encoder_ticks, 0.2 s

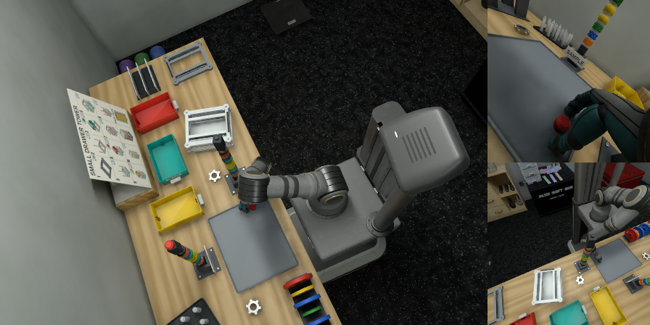R joints 7 55 -40 132 110 68 -144, 317 -135 761, -4 20 -98, 98 19 0, 49, tips 13 5 105, 18 67 106, 3 67 106. Torso joints 556. Base. Camera 290 330 2268, -1 -40 -92, -91 38 -16
2127,2674,1591,3555,3300,2818,415,49,13,5,105,18,67,106,3,67,106,556,0,0,2048

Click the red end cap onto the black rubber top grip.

2130,2681,1595,3552,3306,2819,410,38,13,14,105,18,63,106,3,63,106,556,0,0,2048
